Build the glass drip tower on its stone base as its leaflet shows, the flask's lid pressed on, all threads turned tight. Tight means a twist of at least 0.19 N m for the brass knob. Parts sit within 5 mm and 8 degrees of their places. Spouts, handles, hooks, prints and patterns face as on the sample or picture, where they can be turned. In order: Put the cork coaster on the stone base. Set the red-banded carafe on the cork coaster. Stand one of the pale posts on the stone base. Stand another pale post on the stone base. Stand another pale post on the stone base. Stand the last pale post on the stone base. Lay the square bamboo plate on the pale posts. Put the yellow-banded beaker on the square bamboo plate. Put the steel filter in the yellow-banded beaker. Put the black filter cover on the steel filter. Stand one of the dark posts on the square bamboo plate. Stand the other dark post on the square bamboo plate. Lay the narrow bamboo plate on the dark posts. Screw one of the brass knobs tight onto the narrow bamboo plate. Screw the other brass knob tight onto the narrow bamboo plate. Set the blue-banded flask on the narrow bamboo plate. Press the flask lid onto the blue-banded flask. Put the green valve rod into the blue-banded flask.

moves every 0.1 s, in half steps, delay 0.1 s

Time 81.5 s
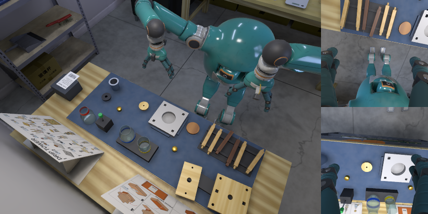C558 R487677415500600500592500461126t500425646i512574647m488574647e469638485 L573655353501600500408501540126t500575645i512426647m488426647e643619362

hold
B500498500
B502495501
B504489501
B505483502
B506479502
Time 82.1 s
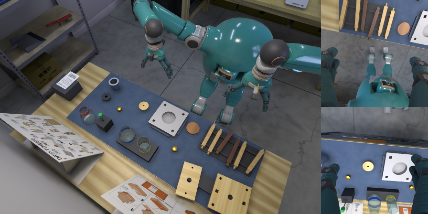C558 R483677415500600500592500461126t500425646i512574647m488574647e465638485 L569655353501600500408500540126t500575645i512426647m488426647e639619363

B508475503
B509471503
B510468504
B510466504
B511465504
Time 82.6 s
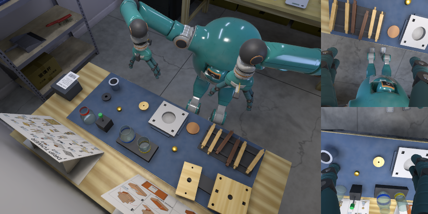C558 R466677415500600500593500462126t500425646i512574647m488574647e447638485 L553655355501600500408501538126t500575645i512426647m488426647e623619365

B511464504
B511465504
B510467503
B509469503
B509471503
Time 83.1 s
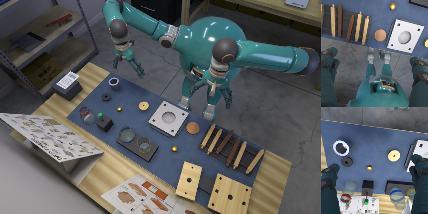C558 R447677415500600500593500464126t500425646i512574647m488574647e428638485 L535655356501600500407501537126t500575645i512426647m488426647e605619368

B508475503
B506479502
B505484502
B503489501
hold
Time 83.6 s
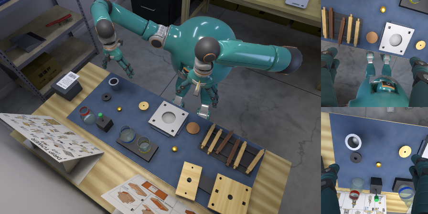C558 R436677415500600500593500464126t500425646i512574647m488574647e416638485 L525655357501600500407501536126t500575645i512426647m488426647e595619369

hold
hold
hold
hold
hold
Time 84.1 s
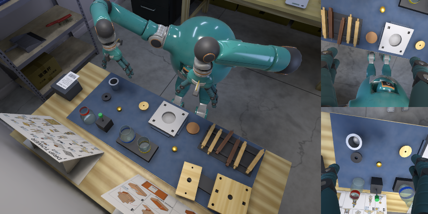C558 R436677415500600500593500464126t500425646i512574647m488574647e416638485 L525655357501600500407501536126t500575645i512426647m488426647e595619369

hold
R496504501t500501500i500499500m500499500 L502504499500498500500t500499500i500501500m500501500
R478526511t500509500i500491500m500491500 L505530503500488500500t500491500i500509500m500509500
R459552522500498500500t500512500i500488500m500488500 L506558504500476500500t500488500i500512500m500512500
R446568528t500511500i500489500m500489500 L506578504500468500500t500489500i500511500m500511500
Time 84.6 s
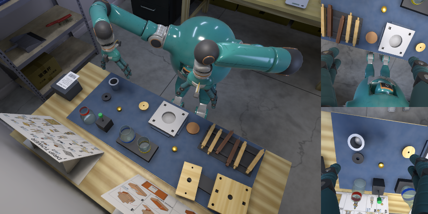C558 R432683418500600500594500465116t500433646i512566647m488566647e412646487 L526662358501600500404501528117t500568646i512434647m488434647e597621368

R442570527500498500500t500508499i500490499m500490499 L508588504500466500500t500491500i500511500m500511500
R438570522t500507500i500489500m500489500 L510590505500466500500t500493500i500511500m500511500e523518488
R435566515501498502500t500506500i500489500m500489500e490568522 L512592504501466502500t500494500i500511500m500511500e520516489
R431550489501496502500t500506500i500495500m500495500e501506510 L509590503501466502500t500494500i500504500m500504500
R432530459t500507500i500496500m500496500 L509590503500466500500t500494500i500504500m500504500
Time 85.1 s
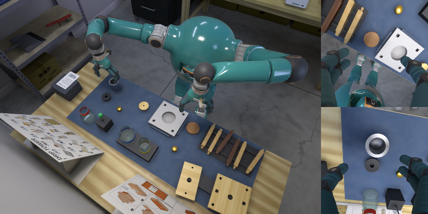C558 R414701421501600500594499467090t500444646i512551647m488551647e407666492 L528687359500600500400500495091t500556646i512449647m488449647e603626364

R444506438501498502500t500499500 L509588503500466500500t500499500i500502500m500502500
R456484428501498502500i500499500m500499500e543356444 L508586504500468500500t500503500i500501500m500501500
R461468420t500503500i500499500m500499500e555364419 L508586504500468500500t500498500i500501500m500501500
R465466413499498503500t500508500i500494500m500494500e552406401 L508588506501466502500t500495500i500503500m500503500
R468466409t500521499i500485499m500485499 L508582504499468503500t500482500i500513500m500513500
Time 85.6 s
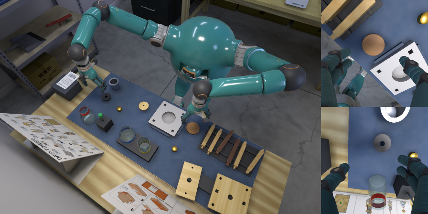C558 R401697402500600501595500469084t500448646i512549647m488549647e418636474 L531711361500600500407500464086t500553646i512450647m488450647e603633360

R468468409498498501500t500502500i500499500m500499500 L505572503500474500500t500499500i500500499m500500499
R469474411498496501500i500505500m500505500e529506396 L503544501500486500500t500501500i500498500m500498500e492510494
R467486412e520536394 Lt500506499
R474512433e513544418 Li500497500m500497500
R482538458499500503500e500544449 L500500500500500500500
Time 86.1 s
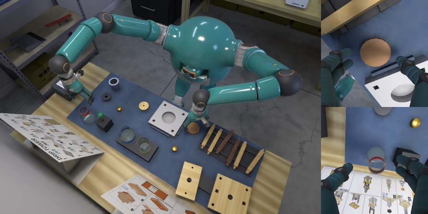C558 R394693378501600500596499471081t500450646i512549647m488549647e425639445 L532721361500600500412500453081t500550646i512452647m488452647e601636359

R489532478 L500500500
R494512494498500501500
hold
hold
L497518499
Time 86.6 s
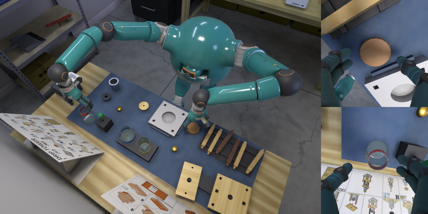C558 R392697375500600500596500471082t500450646i512549647m488549647e425642443 L532721361500600500412500453082t500550645i512451647m488451647e601636359

R500500500 L497536499
L497536499502498499500
L498524501
L500512500
Lt500494500i500504500m500504500
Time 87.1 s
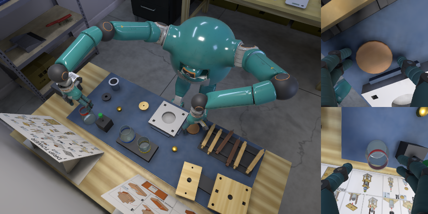C558 R392697375500600500596500471082t500450646i512549647m488549647e425642443 L531728361501600501412501452083t500550645i512451646m488451646e599639357

Li500506500m500506500
hold
L500506500
Li500506500m500506500
hold
Lt500503500
Li500506501m500506501
hold
Li500506501m500506501
hold
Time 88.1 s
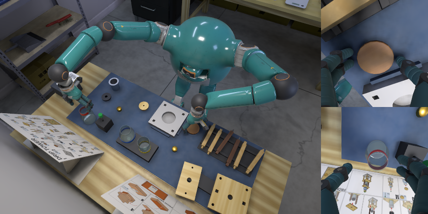C558 R393697375500600500596500471082t500450646i512549647m488549647e425642443 L532728361501600501412502452078t500549645i512454646m488454646e599639357

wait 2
Lt500495500i500503500m500503500
Lt500489500i500508500m500508500
Lt500483499i500513500m500513500
Rt500505500i500496500m500496500 L497504499t500483498i500515499m500515499
Rt500512500i500488500m500488500 L500494500t500485498i500515499m500515499
Rt500504500i500497500m500497500 L497480499t500487498i500516498m500516498
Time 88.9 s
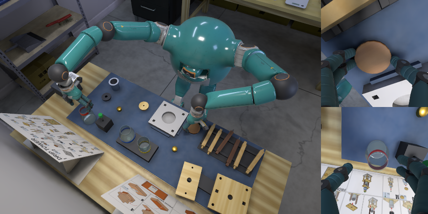C558 R392697375500600500596500471074t500454646i512546647m488546647e425642443 L531727361501600501412501452061t500538645i512460646m488460646e599639357

Rt500499500i500498500m500498500 L490456503t500485497
Rt500503500i500495500m500495500 L480440509
Rt500500499i500496500m500496500 L458444520e469468514
Rt500508499i500491499m500491499 L436456529e444470514
Rt500504500i500497500m500497500 L423474534
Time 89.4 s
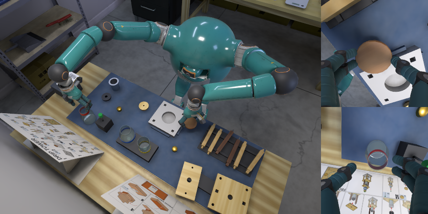C558 R393697375500600500596500471063t500458645i512539647m488539647e425642443 L522714365500600500412500452060t500538645i512462646m488461646e593632360

Rt500506500i500496500m500496500 L417490536
Rt500501500i500501500m500501500 L418506537
L423516536
L445532524499500503500
L466542513
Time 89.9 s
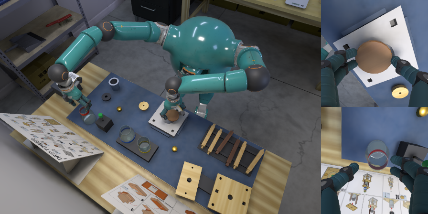C558 R392697375500600500596500471058t500462645i512537646m488537646e425642443 L502717374500600500412500452060t500538645i512462646m488461646e572634363

L487530504
L496510501
L500500500
hold
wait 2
L499502498502500499500
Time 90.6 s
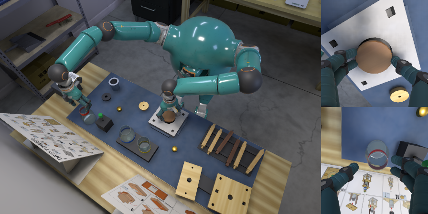C558 R392697375500600500596500471058t500462645i512537646m488537646e425642443 L500720374500600500412500452060t500538645i512462646m488461646e569636362

L497506499503500497500
L497508499
L500506500
Le499496503
hold
